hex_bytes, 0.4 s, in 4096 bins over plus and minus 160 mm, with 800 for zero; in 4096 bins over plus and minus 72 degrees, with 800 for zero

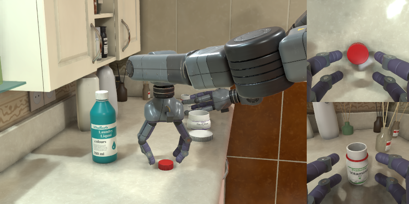R 148 417 1602, -90 26 36, 37 0 93, 67, tips 22 -43 176, 22 43 176, -22 43 176, -22 -43 176. L 26 431 1076, 0 100 0, -99 0 -14, 59, tips 22 39 176, 22 -39 176, -22 -39 176, -22 39 176. Camera 1340, 0 24 97, 100 1 0

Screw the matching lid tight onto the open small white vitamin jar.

7C87F78B08008008008E780080080080080080080080080080080080080280586C8008008009B3800800800800800800800800800800800800
